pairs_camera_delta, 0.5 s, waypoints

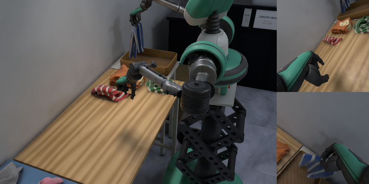R -17 -468 1945, 3 84 54, -93 -17 32, 0, tips 13 44 122, 19 60 125, 5 59 125, -13 55 122, -27 56 109. L -46 12 1351, 3 84 55, 62 41 -66, 22, tips 15 -21 124, 15 -72 126, 6 -44 74, -10 -40 66, -22 -39 60. Base. Camera 978, -3 -84 -55

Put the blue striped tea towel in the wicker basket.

R: position x=-4 y=-6 z=+16 rotation rx=+0.6 ry=+1.5 rz=+1.2 thumb thumb_x=+7 thumb_y=+26 thumb_z=-14 index index_x=+1 index_y=-19 index_z=-8 middle middle_x=+0 middle_y=-9 middle_z=-4 ring ring_x=+0 ring_y=-1 ring_z=-1 little little_x=+0 little_y=+0 little_z=+0 | L: position x=+0 y=+0 z=+0 grip=+1 thumb thumb_x=+0 thumb_y=+0 thumb_z=+0 index index_x=+0 index_y=+0 index_z=+0 middle middle_x=+0 middle_y=+0 middle_z=+0 ring ring_x=+0 ring_y=+0 ring_z=+0 little little_x=+0 little_y=+0 little_z=+0
